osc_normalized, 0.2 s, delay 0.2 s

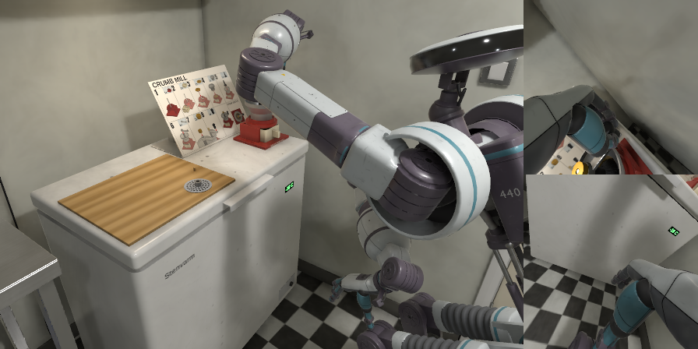R 250 131 520, 0 0 -100, 100 8 0, 119, tips 21 -14 152, 30 130 154, 6 130 155. L 954 -71 1081, 1 0 -100, -100 0 -1, 13, tips 22 -41 152, 35 -72 155, 9 -75 154. Base. Camera -236 824 1428, 72 -51 -47, -57 -82 1

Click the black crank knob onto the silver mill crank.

[0.000, 0.000, 0.000, 0.000, 0.000, 0.000, -1.00, 0.000, 0.000, 0.000, 0.000, 0.000, 0.000, 0.000, 0.000, 0.000, 0.000, 0.000, 0.000, 0.000, 0.000, 0.000, 1.00, 0.000, 0.000, 0.000, 0.000, 0.000, 0.000, 0.000, 0.000, 0.000, 0.000, 0.000, 0.000]
